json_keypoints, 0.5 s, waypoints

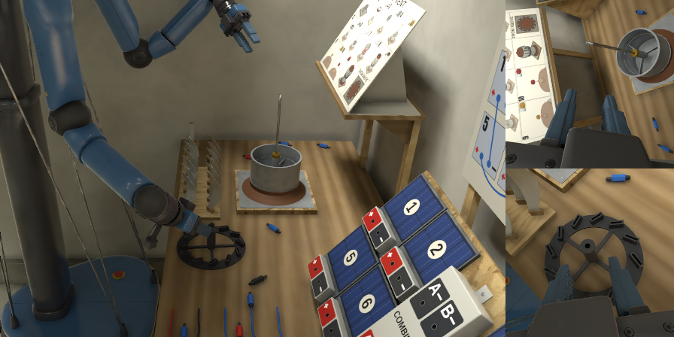R 412 -325 97, 46 54 -71, 76 -65 0, 46. L 567 157 449, 51 -62 -59, -47 37 -80, 33. Base. Camera 451 -1423 893, 8 87 -49, 100 -6 4
{"right": {"points": [357.8, -389.2, 182.4, 387.5, -303.3, 97.5, 437.5, -345.7, 97.4]}, "left": {"points": [505.5, 231.8, 519.8, 554.7, 167.3, 427.4, 579.8, 147.6, 469.9]}, "base": [0.0, 0.0, 0.000]}

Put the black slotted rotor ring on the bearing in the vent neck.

{"right": {"points": [389.2, -350.6, 129.3, 418.8, -264.8, 44.2, 468.8, -307.1, 44.2]}, "left": {"points": [505.8, 231.6, 520.3, 554.9, 167.2, 427.9, 580.1, 147.5, 470.3]}, "base": [-0.1, 0.0, 0.000]}
